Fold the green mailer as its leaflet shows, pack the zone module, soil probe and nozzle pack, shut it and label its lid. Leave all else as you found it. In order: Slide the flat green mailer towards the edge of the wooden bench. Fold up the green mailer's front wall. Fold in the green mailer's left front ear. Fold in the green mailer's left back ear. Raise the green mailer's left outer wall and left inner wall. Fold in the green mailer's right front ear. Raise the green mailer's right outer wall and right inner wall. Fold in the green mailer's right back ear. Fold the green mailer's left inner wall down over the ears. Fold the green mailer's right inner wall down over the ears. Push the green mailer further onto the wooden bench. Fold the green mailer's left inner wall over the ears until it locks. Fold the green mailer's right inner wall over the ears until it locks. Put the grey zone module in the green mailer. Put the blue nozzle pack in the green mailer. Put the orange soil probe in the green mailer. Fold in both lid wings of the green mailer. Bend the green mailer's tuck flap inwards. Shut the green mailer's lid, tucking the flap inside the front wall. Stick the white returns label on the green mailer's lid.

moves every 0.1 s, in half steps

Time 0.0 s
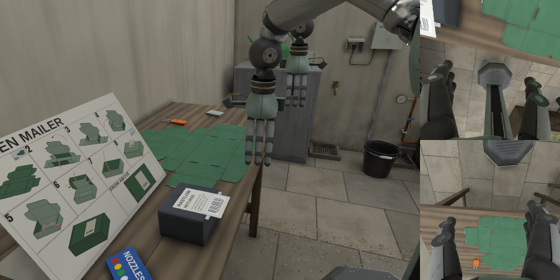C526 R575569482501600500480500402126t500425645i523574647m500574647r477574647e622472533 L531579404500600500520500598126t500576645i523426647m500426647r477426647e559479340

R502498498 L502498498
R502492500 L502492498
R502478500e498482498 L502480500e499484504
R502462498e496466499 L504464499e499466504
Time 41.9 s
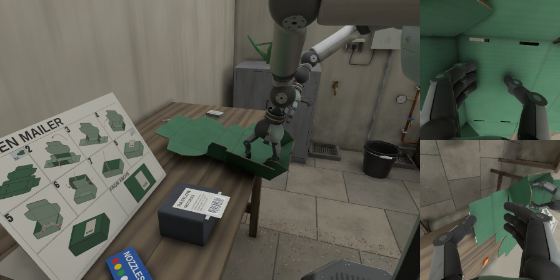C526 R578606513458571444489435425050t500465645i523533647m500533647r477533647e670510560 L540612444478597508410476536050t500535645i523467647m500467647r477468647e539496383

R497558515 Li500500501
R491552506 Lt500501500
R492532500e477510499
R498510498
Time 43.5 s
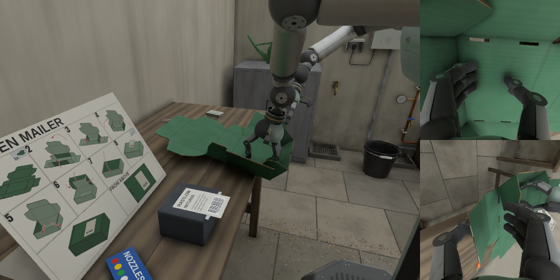C526 R572599501458571444489435425051t500465645i523533647m500533647r477533647e666511561 L540612444478597508410476536050t500535645i523467646m500467646r477467646e539496383

R491424449
R486434435t500501499
R482448424e463494500 Lm500501501
R478462415502500498500t500502499e442498498
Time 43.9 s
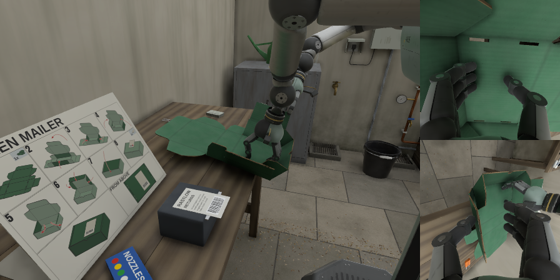C526 R569586487458572445489435425051t500464645i523533647m500533647r477533647e663508561 L540612444478597508410476536050t500535645i523467647m500467647r477467646e539496383

R474476414505500497500e427504495
R473490422507502496500e422510490
R475500432510504498500t500501500e421512484 Lt500501500i500499500r500494501
R478508445512504498500
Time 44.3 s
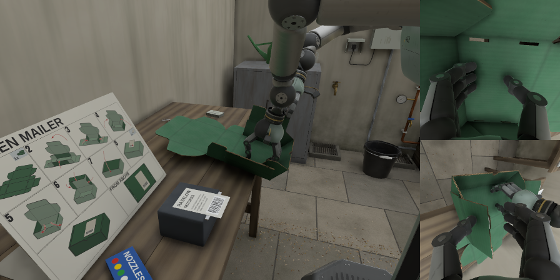C526 R563585471459576450486441421050t500466644i523533647m500533647r477533647e646509559 L540612444478597508410476536050t500535645i523467646m500467647r477467646e539496383

R477514452513502495500
R476520456513504493500t500500501
R480520465509504496500
R490512482
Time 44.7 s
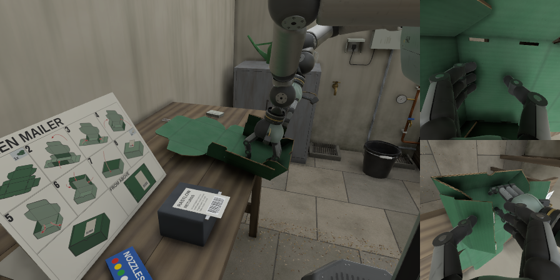C526 R559588463460581458482448416049t500467645i523533647m500533647r477533647e631511554 L540612444478597508410476536050t500535645i523467646m500467647r477467646e539496383

R506494507498498500500 Lm500502500
R526466537489496504500t500499501
R539450559481494508500
R541450569481494508500 Li500500501m500502501
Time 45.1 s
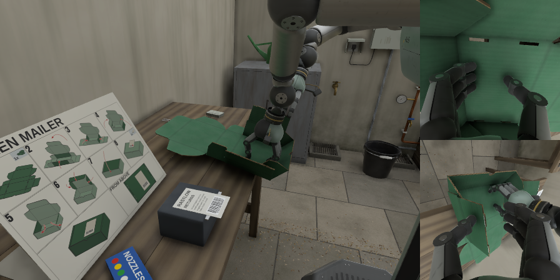C526 R565581472459576450487440421051t500465646i523533647m500533647r477533647e644509558 L540612444477597508410476536050t500535645i523467646m500466646r477466646e539496383

R540456571485496505500 Lt500502500
R538460572490496502500
R512466567495494497500t500504499i500497500m500497500r500497500 Lm500502501
R463478559498488488500t500505499i500495500m500495500r500495500e471482500
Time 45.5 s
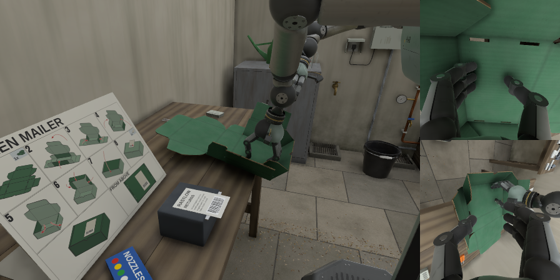C526 R570573488461572443490435425048t500467645i523532647m500532647r477532647e665504561 L540612444477597508410476536050t500535645i523468647m500467647r477466647e539496383

R424486555498484482500i500495500m500495500r500495500e413484496 Lr500496501
R412488556497482478500t500506499i500498500m500497500r500498500e389484489 Lt500500501i500498500r500497501
R415486553497482478500t500501500i500499500m500499500r500499500e383482480 Lr500498501
R417484552497482478500i500499500m500499500r500499500
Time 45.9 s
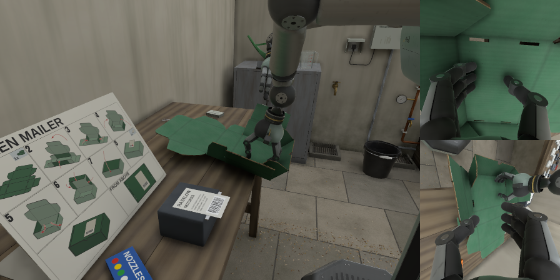C526 R552570500481575437490434425040t500471645i523529647m500529647r477529647e644500559 L540612444478597508410476536050t500535645i523467647m500467647r477465647e539495383

R423486549500484480500 Lm500502500r500499501
R430488544500486482500e375462443
R437492540499486484500e376454428 Lr500500501
R460510523504486491500e407474438 L500514498504500511500
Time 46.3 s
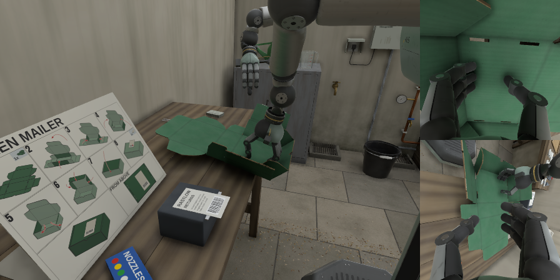C526 R538568510498575434490434425040t500470645i523528647m500528647r477528647e616492547 L540612444477597509410475536050t500535645i523467647m500467647r477465647e539496383

R491538498510484500500 L501514496509498523500r500501501
R513558485511480506500 L503514495511498530500
R517560484509480506500 L503516497509500533500e505534522
R506556489512482508500 L502516498509500533500r500502501e506548519
